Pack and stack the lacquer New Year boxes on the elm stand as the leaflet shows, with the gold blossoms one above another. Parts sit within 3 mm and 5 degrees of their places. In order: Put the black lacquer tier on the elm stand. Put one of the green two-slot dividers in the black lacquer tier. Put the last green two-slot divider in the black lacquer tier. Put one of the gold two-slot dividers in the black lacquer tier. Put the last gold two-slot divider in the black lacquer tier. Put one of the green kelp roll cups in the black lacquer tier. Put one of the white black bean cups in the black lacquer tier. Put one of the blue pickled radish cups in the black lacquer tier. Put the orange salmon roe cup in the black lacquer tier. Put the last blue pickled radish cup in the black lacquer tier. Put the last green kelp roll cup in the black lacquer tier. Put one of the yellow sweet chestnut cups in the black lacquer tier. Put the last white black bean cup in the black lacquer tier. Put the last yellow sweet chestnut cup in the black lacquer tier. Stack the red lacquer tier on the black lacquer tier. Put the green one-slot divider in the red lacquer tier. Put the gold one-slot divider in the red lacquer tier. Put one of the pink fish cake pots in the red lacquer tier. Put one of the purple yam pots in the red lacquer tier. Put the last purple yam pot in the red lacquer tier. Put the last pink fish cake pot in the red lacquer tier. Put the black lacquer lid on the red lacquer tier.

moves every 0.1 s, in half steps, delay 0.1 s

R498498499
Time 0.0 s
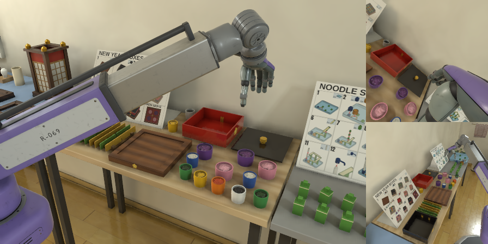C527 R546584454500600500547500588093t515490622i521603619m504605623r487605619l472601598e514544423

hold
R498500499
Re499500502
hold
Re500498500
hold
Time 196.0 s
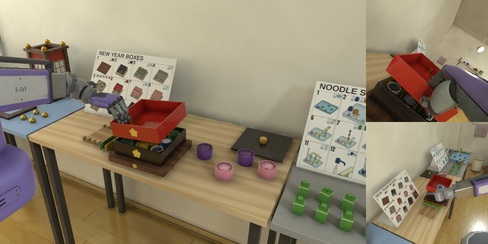C527 R446625497547588495583453470003t515539622i521561622m504554622r487553618l473556607e398586480

R502500496
R501500498497498501500
R501500498
R502500496497498501500
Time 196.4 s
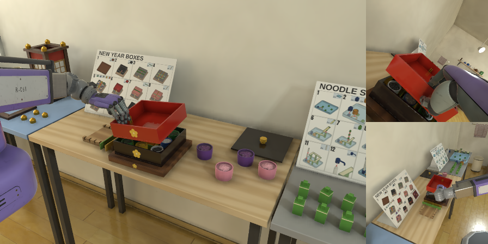C527 R446625497546588494584454471003t515539622i521561622m504554622r487553618l473556607e398586480

R502500496
R501500498497498501500
R501500498
R501500498499498502500
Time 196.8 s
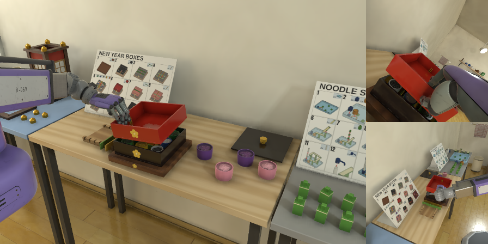C527 R446626497545589493585455473003t515539622i521561622m504554622r487553618l472556607e398586480

R501500498499498502500
R501504498t501518492m500495498l500498500
R501508498
R501510498498500499500
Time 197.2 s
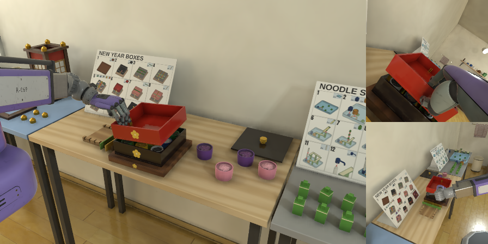C527 R446627497543590493586457474003t515539622i521561622m504554622r487553618l472555607e399586480

R501508498
R495504496500500500500
R489500495500500500500
R493500497498500504500
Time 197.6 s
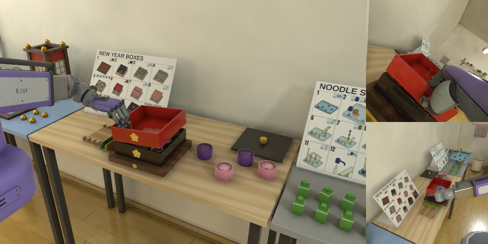C527 R446630497542590493587457475003t515539622i521561622m504553622r487553618l472555607e399588480

R500502500497500507500
R505502498498500510500
R505500498501500512500
R506498496505500509500
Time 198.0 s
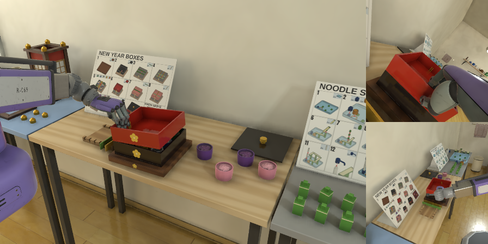C527 R446630497537593492589462475002t515540622i521560622m504554622r487553618l472555607e399587480

R506498496504500506500
R506498496502500505500
R506498496
R505498498
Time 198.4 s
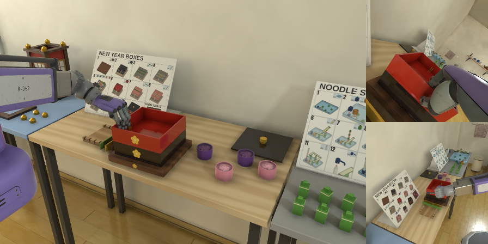C527 R446630497531595494591468475002t515539622i521560622m504553622r487553618l472555607e402584479

hold
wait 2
R503500499500500500500t500509496i500497499m500497498
Rt500501500i500501500m500501500
Rt500499500i500501500r500501500l500501500
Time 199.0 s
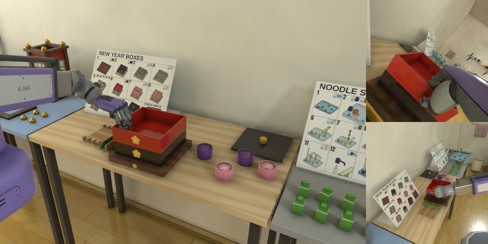C527 R447630497531595494592469474003t515539622i521560622m503554622r487553618l472555607e403584479

Rm500501500
Rt500499500i500501500m500501500r500502500l500502500
Ri500502500m500501500r500502500l500502500
Rt500495499i500505500m500505500r500506500l500505500
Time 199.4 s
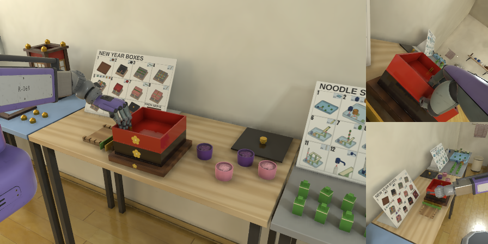C527 R447631497531595494591469475006t515537622i521561622m503555622r487554618l472556607e403584479

Rt500489499i500510500m500511500r500511501l498512501
Rt500489500i500510501m500511501r500511501l500510500
Rt500494501i500506501r500509501l501506500
Rl501505500
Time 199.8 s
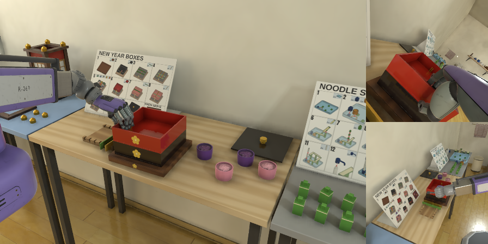C527 R447631497531595494591468475027t515527622i521571623m503566623r487565619l471567608e403584479

Ri500499500r500502500l501503500
R502490496i500498500
R502472496i500497500l500501500
R501454498i500497500
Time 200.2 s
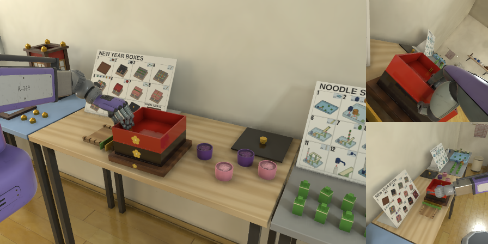C527 R447629497531595494591468475028t515527622i521571623m503567623r487568620l473570608e403584479

R501440498
R501440498
R501450498
R501466498
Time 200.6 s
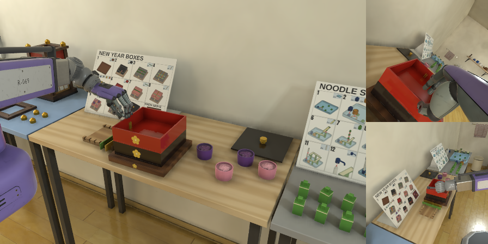C527 R447618497531595494591469474026t515527622i521568623m503567623r487568620l472571608e403575479

hold
hold
hold
R501498498
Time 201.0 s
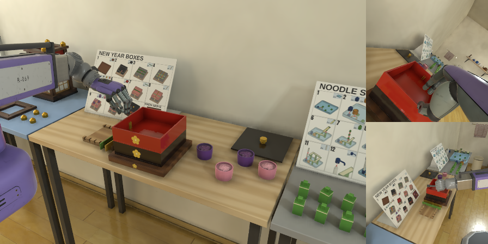C527 R447615497531595494591469475026t515527622i521568623m503567623r487568620l472571608e403571478

hold
B499493500
B498480500
B497466500
B496455500
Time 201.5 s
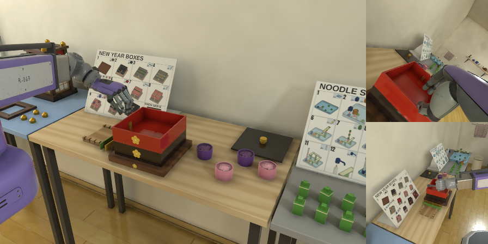C527 R449615495531595494591468475026t515527622i521568623m503567623r487568620l472571608e406571476

R503498497502500501500 B495446500
R501498498 B495440500
B494437500
B494439500
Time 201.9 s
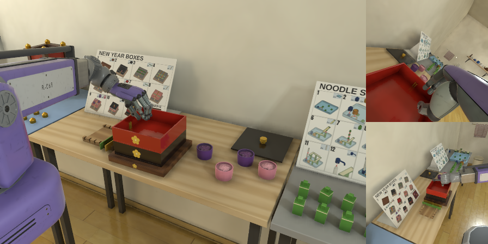C527 R468615483531595495591469474026t515527622i521568623m503567623r487568620l472571608e424571464

B495445500
B496454500
B497464500
B498478500
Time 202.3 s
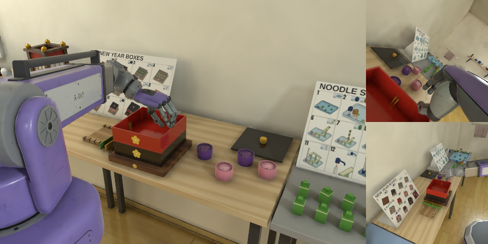C527 R488615470531595495592469474026t515527622i521568623m503567623r487568620l472571608e444571452

B499491500
hold
hold
hold
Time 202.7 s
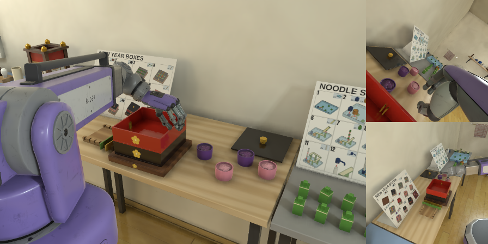C527 R492615467531595495592469474026t515527622i521568623m503567623r487568620l472571608e448571448

hold
R490492508501500503500t500504500i500496500m501496500r500497500l500502500
R474486523500502504500t500506500i500494500m501494500r500495500l500498500
R455482541501504507500t500504499m500497499r500494500l500495500
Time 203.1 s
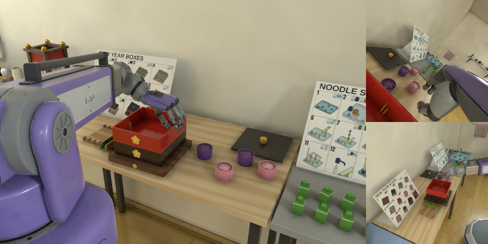C527 R492615467531595495591469474026t515527622i521568623m504567623r487568620l472571608e448571449

R440482554502506510500t501510497i500494499m500497499l500492500
R430484563503506512500t500502500i500498500m500499500r500499500l500503500
R425486569502506514500t500504499i500497500m500498500l501502500
R425486569504506515500t501511496i500493498m500496499l501499500
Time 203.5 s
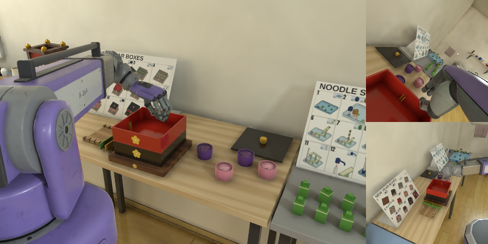C527 R479611478524597495592475471010t516536621i521561622m504562623r487562620l472566608e440566461

R422490570504506515500t500498501i500501500m499500500l500495500
R423494568505506513500m500501501r500499500
R423500568503506512500
R425508569502506514500m500501500
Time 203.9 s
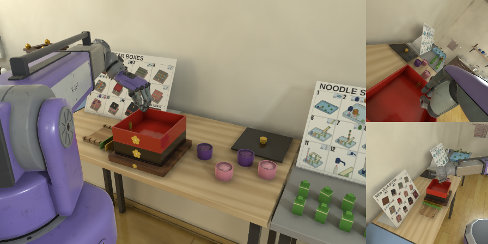C527 R463610493515599496593485466009t516536621i521560622m504561623r487563620l472565608e430562476

R425516569504506515500
R430532563505506513500
R434548558505504513500
R448568547504504511500
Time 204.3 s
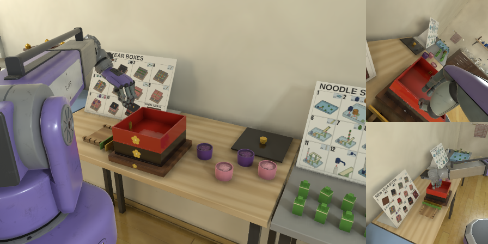C527 R447614508506600498592494461013t515533622i521562622m504562623r487562620l472564608e420563491

R459584537503504508500
R472590523502502505500
R485586513502500505500
R494568504
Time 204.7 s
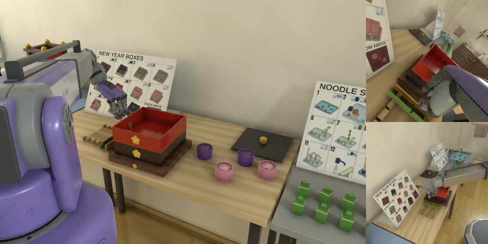C527 R437630516501600499591499459013t515533622i521562622m504562623r487562620l472564608e414576500

R498546499
R501524498
hold
hold
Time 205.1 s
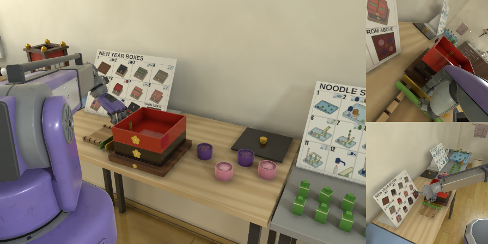C527 R436641517499600500591501459013t515533622i521562622m504562623r487562620l472564608e413586501

R502498496
hold
R501498498
hold
hold
hold
R501496498
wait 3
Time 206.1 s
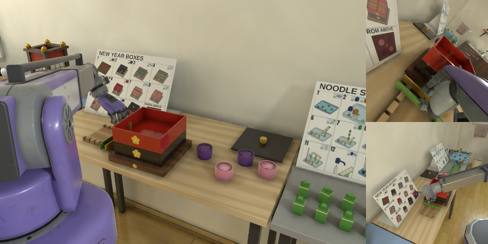C527 R436642517499600500591501459013t515533622i521562622m504562623r487562620l472564608e414585501

R498512499
R496526500
R496532500
R498528499
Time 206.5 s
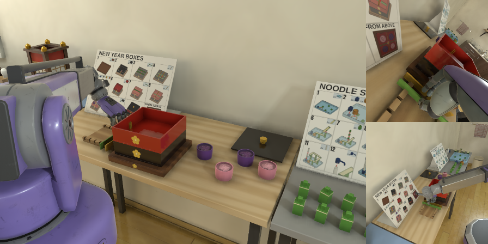C527 R436645517499600500591501459013t515533622i521562622m504562623r487562620l472564608e413588501

R501516498
hold
hold
R501500498t500504500m500498501r500496500l500493499
Rt500506500i500498500m500497501r500495500l500491499
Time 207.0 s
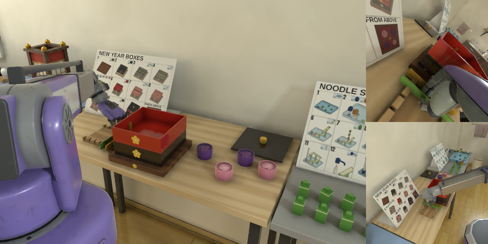C527 R435648517499600500591501459013t515533622i521562622m504560622r487562620l472564608e413592501

Rm500496501r500495500
Rt500505500m500495500r500494500l501497500
Rt500505500i500497500m500494500r500495500
Rt500503500i500496499r500496500l500498500
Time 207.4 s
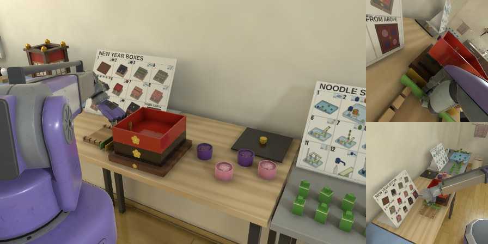C527 R435649517499600500591501459004t515539622i521560622m504556623r487556620l472556607e413592501

Rt500500499i500495499m500500499
Ri500496499r500499500
hold
Rt500508497i500501500m500496499r500498499l500498499
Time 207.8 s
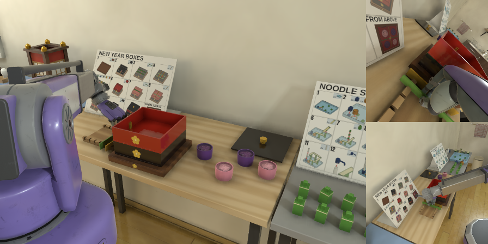C527 R435649517499600500591501459002t515538623i521556621m504555623r487553620l472554607e413592501

Rt501513496i500499500m501495499
Rt501515495i500497499m501495499r501497499
Ri500495498
Rm500495498
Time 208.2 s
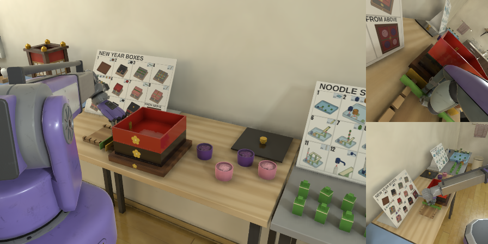C527 R435649517499600500591501459000t515540622i521556621m504554623r487552620l472552606e413592501

R501488498t501512495i499496499
R501472498
R502450496
R502430496
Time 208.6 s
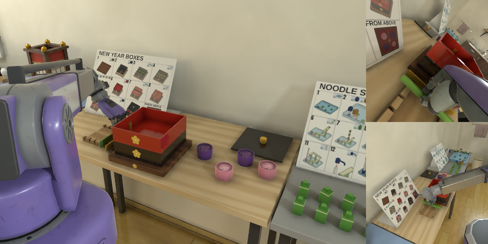C527 R435645517499600500591501459000t515540622i521556621m504554623r488552620l472552606e413590501

R504412495500496500500
R507400494500490500500
R514398489500482500500
R521406483500474500500
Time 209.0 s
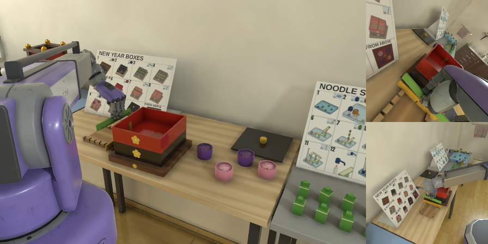C527 R436627517499600500593501464000t516540622i521556621m504553623r488550619l472552606e413575499

R524422480501468498500
R525442478501464498500i500495498m501495497r499500500
R528460477500462500500
R530472476500462500500t500511496r500499500
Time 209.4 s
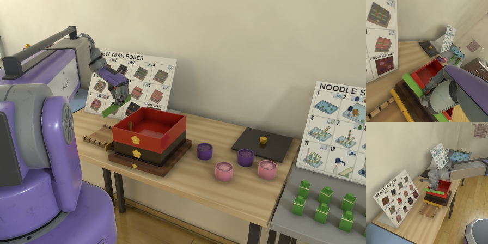C527 R441612513499600500599501487000t516541622i521557621m504553623r487550619l472552606e417561489

R530482476500462500500
R529488476500462500500
R529492476502462501500
R528496477503462499500
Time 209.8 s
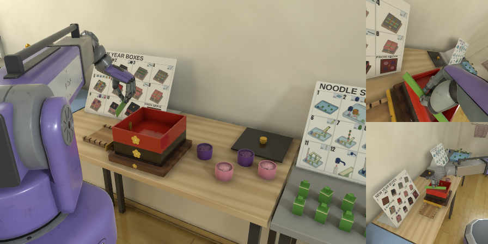C527 R447609508499600499599501514000t516541622i521557621m505553623r488550620l472552606e423557478

R528500477501464498500
R530502476500462500500r500498499
R529504476500462500500
R529504476502462501500
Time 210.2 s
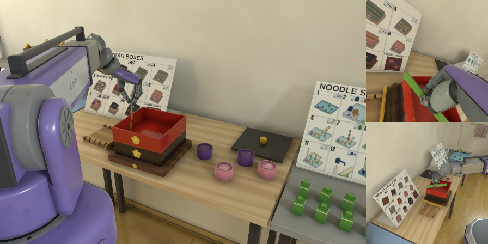C527 R452609505500600499593501538000t516541622i521557621m505553623r488550619l472552606e430557466

R528506477502462501500
R530506476500464500500
R530508476500462500500
R530508476502462501500
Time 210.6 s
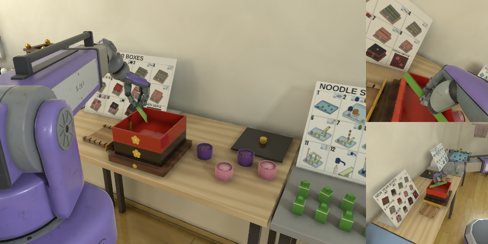C527 R459611500500600499577501564000t516540622i521557621m505553623r487549619l472552606e439558456

R528508477502464501500
R528508477500466500500
R524506480500470500500
R517504486502478501500
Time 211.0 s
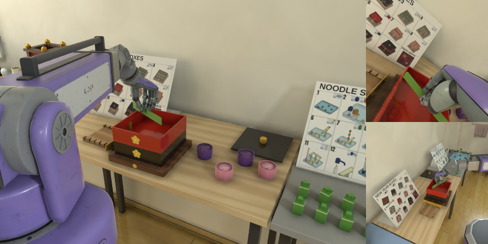C527 R465613496500600499558501582000t516540622i521557621m505553623r487549619l472552606e448560447

R511502490502486501500
R505500494500494500500
hold
hold
